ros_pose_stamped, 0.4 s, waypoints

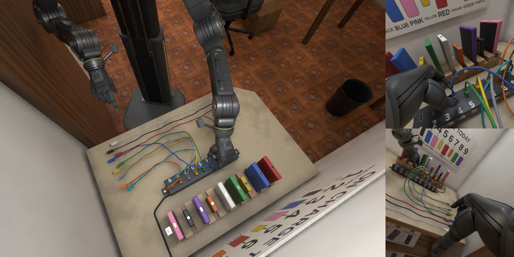R 408 81 142, 18 24 -96, 88 39 26, 60, tips 13 -11 103, 13 88 104, 5 36 63, -9 33 56, -18 33 50. L 560 446 79, 26 -33 -90, -79 -61 0, 10, tips 13 -23 104, 13 -56 105, 6 -37 61, -8 -34 55, -18 -34 48. Base. Camera 763 405 759, -42 -6 -90, -16 99 1
right_pose: {position: {x: 0.4076, y: 0.0810, z: 0.1417}, orientation: {x: 0.533, y: 0.833, z: 0.149, w: 0.011}}
right_gripper: {position: 0.0601}
right_thumb: {thumb_x: 0.0127, thumb_y: -0.0106, thumb_z: 0.1032}
right_index: {index_x: 0.0127, index_y: 0.0876, index_z: 0.1043}
right_middle: {middle_x: 0.0050, middle_y: 0.0365, middle_z: 0.0626}
right_ring: {ring_x: -0.0086, ring_y: 0.0335, ring_z: 0.0558}
right_little: {little_x: -0.0180, little_y: 0.0329, little_z: 0.0498}
left_pose: {position: {x: 0.5604, y: 0.4460, z: 0.0786}, orientation: {x: 0.877, y: -0.429, z: 0.196, w: 0.095}}
left_gripper: {position: 0.0104}
left_thumb: {thumb_x: 0.0126, thumb_y: -0.0234, thumb_z: 0.1042}
left_index: {index_x: 0.0131, index_y: -0.0558, index_z: 0.1052}
left_middle: {middle_x: 0.0057, middle_y: -0.0369, middle_z: 0.0615}
left_ring: {ring_x: -0.0084, ring_y: -0.0337, ring_z: 0.0546}
left_little: {little_x: -0.0183, little_y: -0.0339, little_z: 0.0482}
base: {forward: 0.0000, left: 0.0000, turn_left: 0.000}

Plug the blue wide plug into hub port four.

right_pose: {position: {x: 0.4075, y: 0.0813, z: 0.1417}, orientation: {x: 0.533, y: 0.833, z: 0.150, w: 0.011}}
right_gripper: {position: 0.0603}
right_thumb: {thumb_x: 0.0125, thumb_y: -0.0103, thumb_z: 0.1033}
right_index: {index_x: 0.0126, index_y: 0.0891, index_z: 0.1042}
right_middle: {middle_x: 0.0055, middle_y: 0.0368, middle_z: 0.0629}
right_ring: {ring_x: -0.0087, ring_y: 0.0335, ring_z: 0.0559}
right_little: {little_x: -0.0177, little_y: 0.0330, little_z: 0.0498}
left_pose: {position: {x: 0.5611, y: 0.4453, z: 0.0775}, orientation: {x: 0.877, y: -0.430, z: 0.191, w: 0.096}}
left_gripper: {position: 0.0070}
left_thumb: {thumb_x: 0.0126, thumb_y: -0.0264, thumb_z: 0.1042}
left_index: {index_x: 0.0131, index_y: -0.0527, index_z: 0.1052}
left_middle: {middle_x: 0.0057, middle_y: -0.0369, middle_z: 0.0625}
left_ring: {ring_x: -0.0084, ring_y: -0.0337, ring_z: 0.0556}
left_little: {little_x: -0.0174, little_y: -0.0328, little_z: 0.0501}
base: {forward: 0.0000, left: -0.0001, turn_left: 0.000}
